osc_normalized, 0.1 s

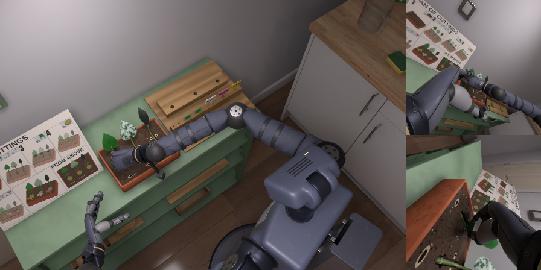R 704 131 72, 70 -18 -69, 26 97 1, 7, tips 14 31 124, 15 62 125, 7 45 63, -10 43 56, -22 42 51. L 515 303 255, 1 -98 -19, -100 -2 5, 96, tips 15 12 123, 21 -106 124, 4 -106 125, -13 -107 122, -28 -104 102. Base. Camera 56 451 1480, 29 -38 -88, -78 -63 2

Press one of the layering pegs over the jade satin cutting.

[0.000, 0.000, 0.000, 0.000, 0.000, 0.000, 1.00, -0.003, -0.019, 0.007, -0.006, 0.019, 0.006, 0.000, 0.000, 0.000, 0.000, 0.000, 0.000, 0.000, 0.000, 0.000, 0.000, 0.000, 0.000, 0.000, 0.000, 0.000, -1.00, 0.000, 0.000, 0.000, 0.000, 0.000, 0.000, 0.000, 0.000, 0.000, 0.000, 0.000, 0.000, 0.000, 0.000, 0.000, 0.000, 0.000, 0.000]
